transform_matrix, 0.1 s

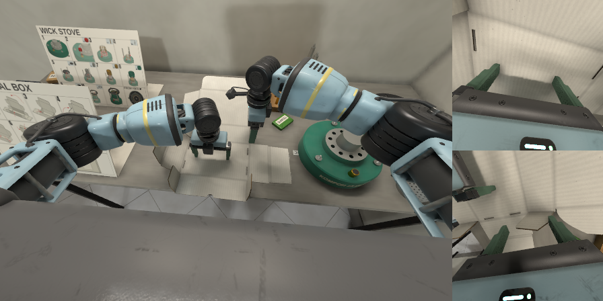R 559 -57 84, -7 0 -100, 100 -1 -7, 82. L 484 85 15, 0 0 -100, -1 -100 0, 109. Base. Head 5 58. Camera 182 6 534, 53 4 -85, 8 -100 0
right matrix: 0.011 0.998 -0.066 0.559 1.000 -0.011 0.001 -0.057 0.000 -0.066 -0.998 0.084; gripper: 0.082
left matrix: 1.000 -0.012 0.004 0.484 -0.012 -1.000 0.000 0.085 0.004 0.000 -1.000 0.015; gripper: 0.109
base: 0.000 0.000 0.000
head: 0.084 1.009

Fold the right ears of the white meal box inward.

right matrix: 0.008 0.996 -0.088 0.526 1.000 -0.008 0.000 -0.055 -0.001 -0.088 -0.996 0.090; gripper: 0.080
left matrix: 1.000 -0.006 0.006 0.484 -0.006 -1.000 0.005 0.086 0.006 -0.005 -1.000 0.003; gripper: 0.110
